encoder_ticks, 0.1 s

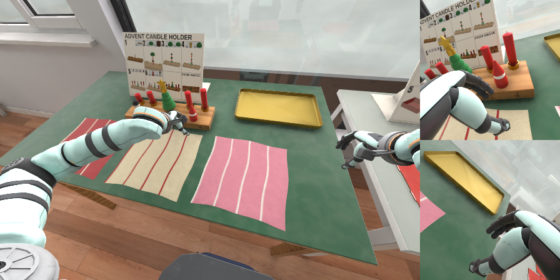R joints 61 83 -46 127 79 -80 93, 513 -251 120, 1 10 -99, 100 -5 0, 52, tips 13 7 105, 18 72 106, 4 72 105. L joints 44 65 -32 123 57 -89 124, 559 239 84, 26 -36 -90, -85 -52 -5, 48, tips 13 -9 105, 18 -70 105, 3 -71 105. Torso joints 158. Base. Head 15 38. Camera 200 22 503, 59 21 -78, 25 -97 -6
2739,2990,1524,3495,2943,1137,3108,52,13,7,105,18,72,106,4,72,105,2544,2784,1684,3442,2702,1037,3462,48,13,-9,105,18,-70,105,3,-71,105,158,0,0,2048,2219,2480

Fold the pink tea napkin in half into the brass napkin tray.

2759,2942,1495,3536,2920,1056,3200,53,13,7,105,18,72,106,4,72,105,2580,2793,1659,3479,2779,979,3429,52,12,-7,105,18,-72,105,4,-72,105,158,0,0,2048,2221,2480
